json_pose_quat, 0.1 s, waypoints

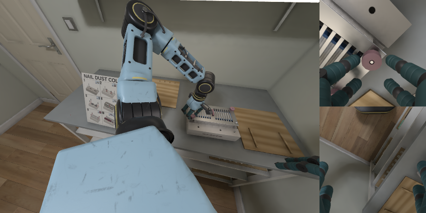R 411 -21 275, 0 0 -100, 0 100 0, 112, tips 19 -66 131, 19 66 131, -19 66 131, -19 -66 131. L 354 373 100, -2 9 -100, -97 -22 0, 32, tips 19 24 131, 19 -24 131, -19 -23 131, -19 24 131. Base. Head 72 49. Camera 77 76 577, 20 63 -75, 95 -30 0
{"right": {"position": [0.411, -0.021, 0.275], "rotation": [0.001, 0.000, -1.000, 0.001], "gripper": 0.112, "thumb": [0.019, -0.066, 0.131], "index": [0.019, 0.066, 0.131], "middle": [-0.019, 0.066, 0.131], "ring": [-0.019, -0.066, 0.131]}, "left": {"position": [0.354, 0.373, 0.100], "rotation": [0.028, -0.782, 0.622, 0.034], "gripper": 0.032, "thumb": [0.019, 0.024, 0.131], "index": [0.019, -0.024, 0.131], "middle": [-0.019, -0.023, 0.131], "ring": [-0.019, 0.024, 0.131]}, "base": [0.000, 0.000, 0.000], "head": [1.262, 0.851]}

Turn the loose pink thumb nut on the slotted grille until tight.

{"right": {"position": [0.411, -0.021, 0.274], "rotation": [0.000, 0.000, -1.000, 0.000]}, "left": {"position": [0.347, 0.371, 0.100], "rotation": [0.020, -0.893, 0.448, 0.039], "index": [0.019, -0.025, 0.131], "ring": [-0.019, 0.023, 0.131]}}
